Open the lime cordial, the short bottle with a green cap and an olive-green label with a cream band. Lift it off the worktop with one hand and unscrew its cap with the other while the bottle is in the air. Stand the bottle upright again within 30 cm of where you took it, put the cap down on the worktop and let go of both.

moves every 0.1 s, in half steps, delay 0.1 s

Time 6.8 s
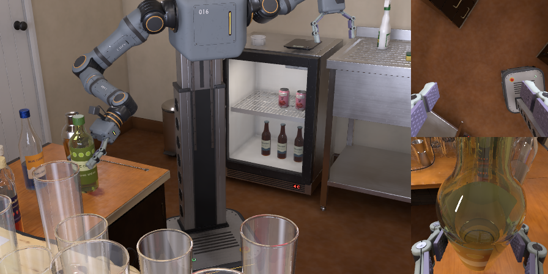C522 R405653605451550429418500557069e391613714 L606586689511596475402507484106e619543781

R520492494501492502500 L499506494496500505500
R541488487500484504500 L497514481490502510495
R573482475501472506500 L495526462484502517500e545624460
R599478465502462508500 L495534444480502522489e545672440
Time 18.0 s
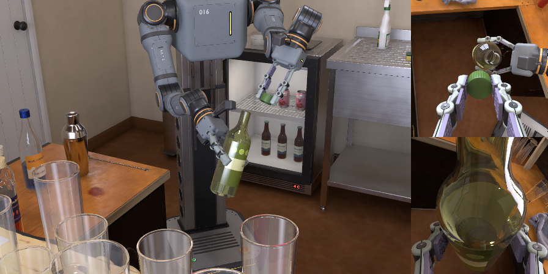C522 R516640573547548426437460433069e466633689 L542600589450578461424483563032e559587685

R365512531504548486500 L491542530474522541500
R361512533502548487500 L490544537472520540500
R362512535502548487500 L490548541472520540500
R363514537501548486500 L488550545472520540500
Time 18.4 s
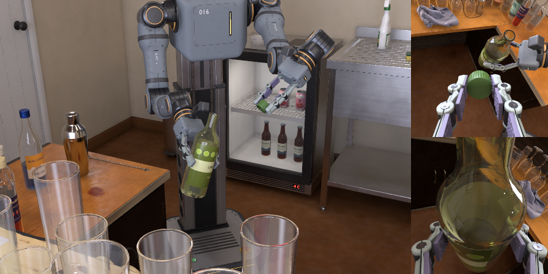C522 R494642578531547417419467451069e455639698 L540607593430558458437478574032e563602690

R361514538501548486500 L487552548472520540500
R362514539501548486500 L485550553472518540500
R362514539502548487500 L484550556472516540500
R362514542502550487500 L485548560472514540500
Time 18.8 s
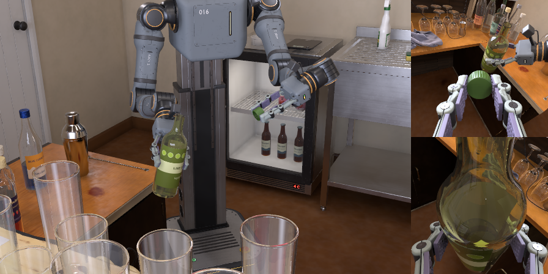C522 R472645583513547412407475473069e440641707 L538616600416535459450478584032e565615699

R362514544501550488500 L486548564472514540500
R362516547499550489500 L486546567471514543500
R362514547496550488500 L486546571471514543500
R363516548498550488500 L483546575470512541500
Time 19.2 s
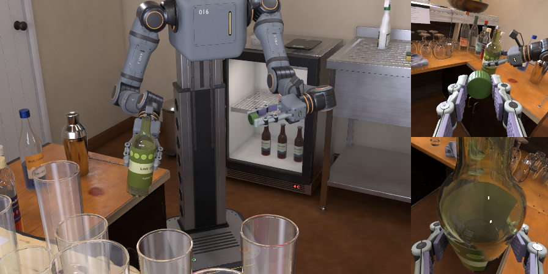C522 R450649590493547412401483499069e423638713 L535624610408508462462482591032e565625709

R367518548498550488500 L482546577470512541500
R371518546501548488500 L483544579472510540500
R377518545501548488500 L484540576473508539500
R386516541499548489500 L487536573476508536500
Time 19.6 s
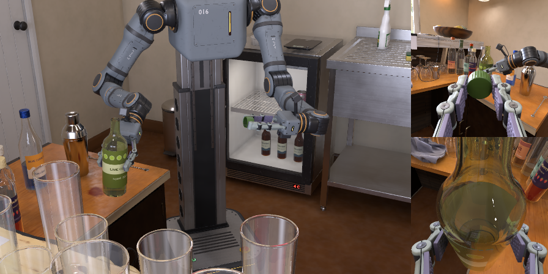C522 R429652597474548416404491525069e406629716 L532632622407481469471489595032e563631717

R394518539499546489500 L488530567477506533500
R407522534497542490500 L491526559480504526500
R419526532496536493500 L492520549483504523500
R441536525495528496500 L492516540487502518500
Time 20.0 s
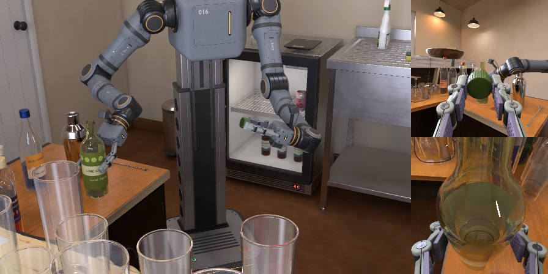C522 R412656603458550424412498547069e397621716 L530637632411462475474496597032e561634721

R458542520498520496500 L495510532490502515500
R480542513
R491534509
R499520507
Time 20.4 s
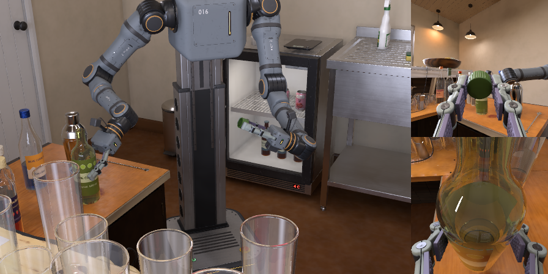C522 R405664605451550429418500557069e398622718 L529639636414454478475500597032e559635723

hold
hold
R500498504500500500500
hold
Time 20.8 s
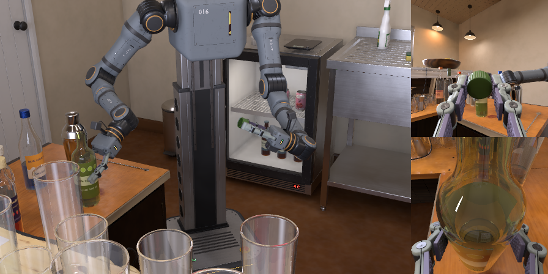C522 R405665605451550429418500557069e400624719 L529639637414454478475500597032e559635722

hold
hold
hold
L503498501
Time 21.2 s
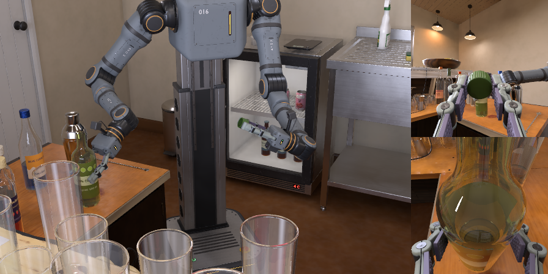C522 R405665605451550428418500557069e400624719 L529639637414454478475500597032e559635722

L502498499
hold
hold
hold
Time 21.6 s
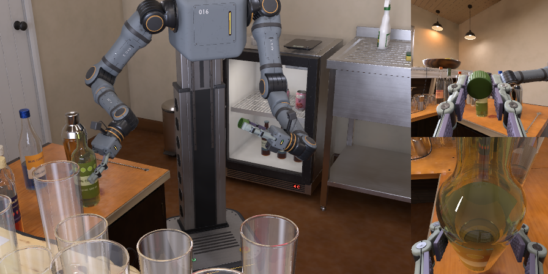C522 R405665605451550428418500557069e400624719 L529639636414454478475500597032e560635722

R502494504
hold
hold
R501494502498500501500
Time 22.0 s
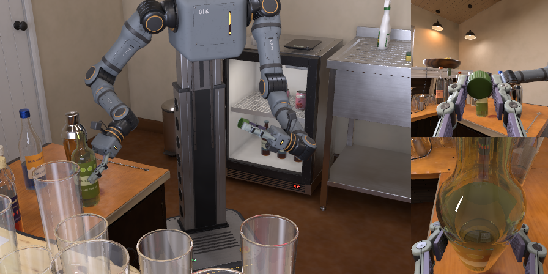C522 R405665605451550429418500557069e400624719 L529639636414454478475500597032e559635722

R502494504
hold
hold
R502494504500500500500
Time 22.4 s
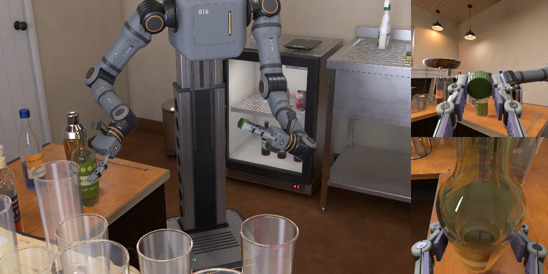C522 R405665605451550428418500557069e400624719 L529639636414454478475500597032e560635722

hold
R501496502500500500537
hold
hold
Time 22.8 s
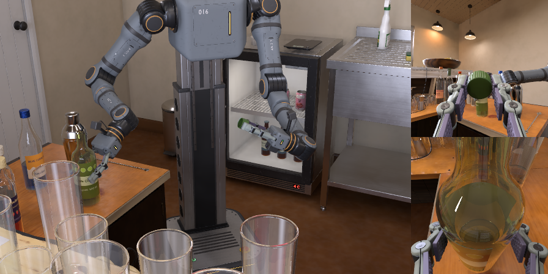C522 R405665605451550428418500557074e400624719 L529639636414454478475500597032e560635722

hold
hold
hold
R506494511
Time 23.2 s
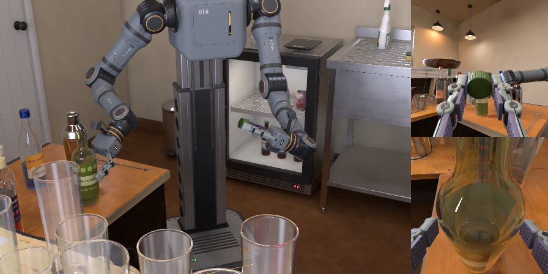C522 R405665605451550429418500557106e400624719 L529639636414454478475500597032e560635722

R515486524
R529472546
R545454567
R564448573504496495500
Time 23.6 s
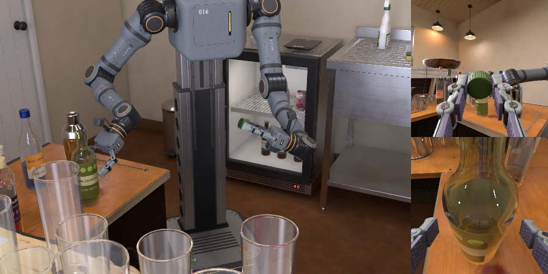C522 R408663609451550429418500557106e399623721 L529639636414454478475500597032e560635722

R586452559511488487500
R600464535518480479500
R609476517523474474500
R610482507523470472500
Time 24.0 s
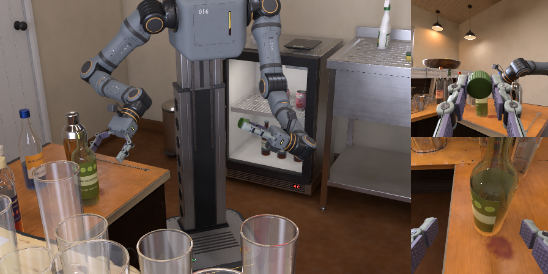C522 R421656618460557429414503551106e395619723 L529639636414454478475500597032e560634722

R611482504524468469500
R612482506524468469500
R612478506524466469500
R610478507523466467500
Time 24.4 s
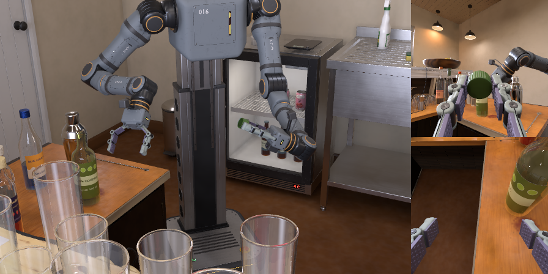C522 R439654619481571432408511537106e396621719 L529639636414454478475500597032e560635722

R608476508523466467500
R606476507523468467500
R602474509523468467500
R601474512523468467500
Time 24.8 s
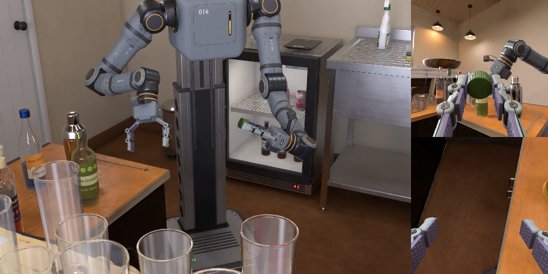C522 R458650620509581443406525522106e402625713 L529639636414454478475500597032e559635722

R598472514521466466500
R594474515521466466492
R591472517521466466500
R588472516521466466484
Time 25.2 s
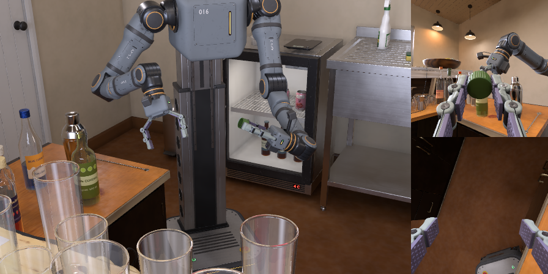C522 R471647621530584454408538510104e407628709 L529639636414454478475500597032e559635722

R586470517520468465500
R585470518520468465493
R581470520520468465500
R578468519519468467489
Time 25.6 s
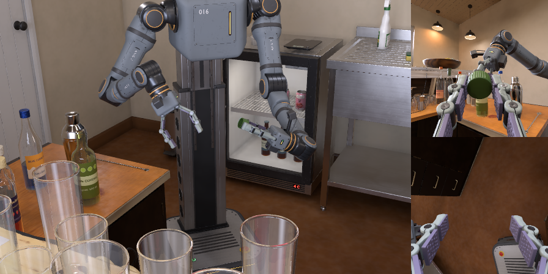C522 R484643624552580471416554500082e414631703 L529639636414454478475500597032e559635722

R577468520519468467500
R575468521518468466488
R573468522520468465500
R571468523518468466488
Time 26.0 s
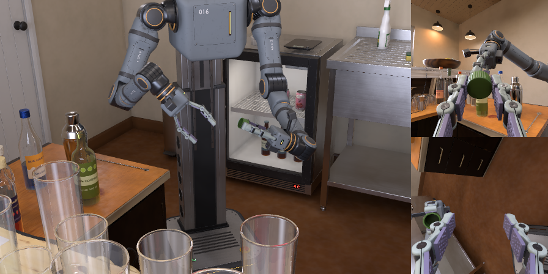C522 R498638627571570493430571492066e425634697 L529639636414454478475500597032e559635722

R569468522519468467500
R564470522517470468500
R557472522516472471500
R548474518514478475500
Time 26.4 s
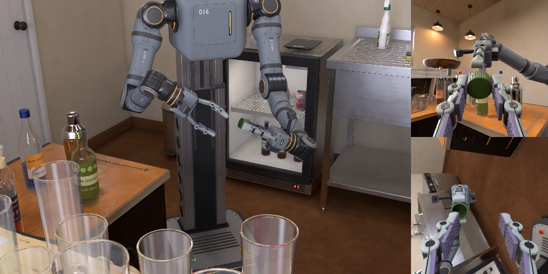C522 R509633630582555512446583489057e436635693 L529639636414454478475500597032e559635722

R535480515510482481500
R524484512507488487500
hold
hold
